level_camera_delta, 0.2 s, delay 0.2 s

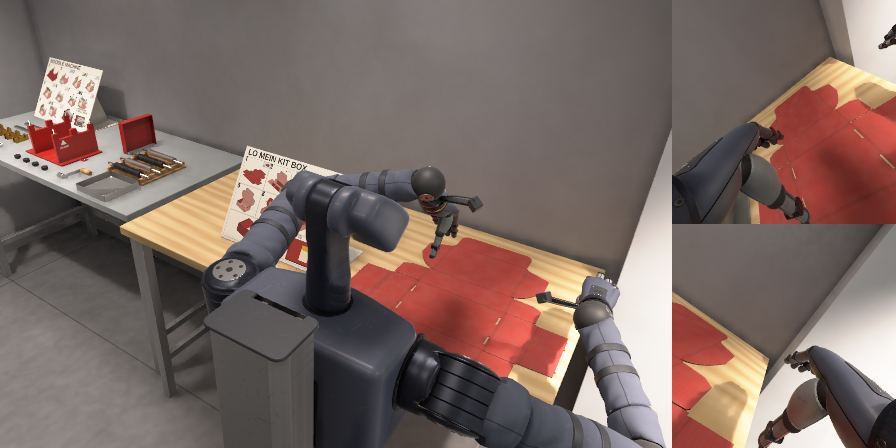R 618 787 1016, 27 82 50, 43 -57 70, 96, tips 15 -12 123, 21 106 124, 4 106 125, -13 107 122, -28 104 102. L 275 677 1100, 0 100 0, -54 0 -84, 96, tips 15 12 123, 21 -106 124, 4 -106 125, -13 -107 122, -28 -104 102. Base. Camera 1696, 1 50 87, 100 -2 0

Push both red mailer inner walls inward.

R444498555492484501500t500500500 L500500500 B500500500
